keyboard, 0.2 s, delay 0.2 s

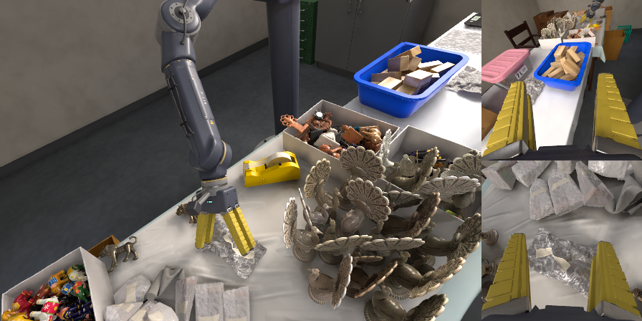R -130 579 264, 3 74 -67, -89 32 32, 110. L 708 364 1154, -43 31 -85, -88 9 47, 110. Camera 613, -11 71 69, 99 15 0

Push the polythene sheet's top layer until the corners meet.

R> a2 w4
